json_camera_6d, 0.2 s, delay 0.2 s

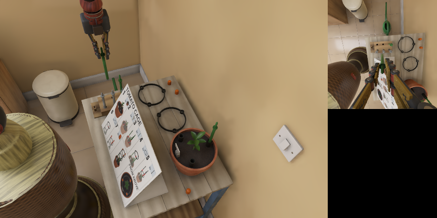R -243 -221 1054, -3 56 83, 94 -26 21, 16. Base. Camera 1838, 4 -57 -82
{"arm": {"position": [-0.243, -0.221, 1.054], "rotation": [-0.333, -0.785, 0.521, 0.942, -0.258, 0.214], "gripper": 0.016}, "base": [0.000, 0.000, 0.000]}

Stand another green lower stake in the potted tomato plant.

{"arm": {"position": [-0.218, -0.199, 0.952], "rotation": [-0.333, -0.781, 0.528, 0.942, -0.254, 0.219], "gripper": 0.000}, "base": [0.000, 0.000, 0.000]}
